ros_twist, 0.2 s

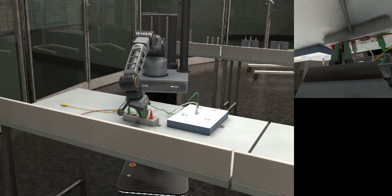R 591 -6 60, -42 27 -87, -55 -84 0, 10. Base. Camera 2110 188 598, -95 -11 -29, -12 99 1

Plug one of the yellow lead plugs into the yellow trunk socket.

twist: {linear: {x: 0.000, y: 0.000, z: 0.000}, angular: {x: 0.00, y: 0.00, z: 0.00}}
gripper: {position: 0.025}
cmd_vel: {linear: {x: 0.000, y: 0.000}, angular: {z: 0.00}}
